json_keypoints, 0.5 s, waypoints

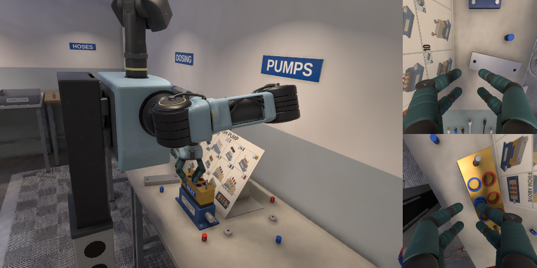R 232 -13 966, 0 0 -100, 94 -34 0, 21, tips 19 -19 131, 19 19 131, -19 19 131, -19 -19 131. L 311 256 935, 0 0 -100, -100 1 0, 27, tips 19 22 131, 19 -22 131, -19 -22 131, -19 21 131. Base. Camera -144 -723 1410, 48 82 -32, 87 -49 5
{"right": {"points": [232.1, -13.4, 1085.8, 212.6, -6.2, 965.8, 251.5, -20.3, 965.8], "thumb": [18.8, -18.8, 130.8], "index": [18.6, 18.9, 130.9], "middle": [-18.6, 18.7, 130.9], "ring": [-18.6, -18.8, 131.0]}, "left": {"points": [311.1, 255.9, 1055.3, 287.3, 256.0, 935.3, 334.3, 255.5, 935.2], "thumb": [18.7, 21.7, 130.7], "index": [18.6, -21.5, 130.8], "middle": [-18.6, -21.7, 131.0], "ring": [-18.6, 21.5, 131.1]}, "base": [0.0, 0.0, 0.000]}

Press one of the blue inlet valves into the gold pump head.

{"right": {"points": [234.9, -15.5, 1071.6, 215.0, -8.3, 951.7, 254.5, -22.7, 951.6], "thumb": [18.8, -18.4, 130.7], "index": [18.6, 19.2, 131.3], "middle": [-18.6, 18.3, 131.0], "ring": [-18.6, -18.2, 131.1]}, "left": {"points": [310.9, 255.9, 1055.2, 286.9, 255.9, 935.2, 334.3, 255.4, 935.2], "thumb": [18.7, 21.9, 130.8], "index": [18.6, -21.9, 130.9], "middle": [-18.6, -22.1, 131.1], "ring": [-18.6, 21.8, 131.2]}, "base": [-0.2, -0.2, 0.000]}
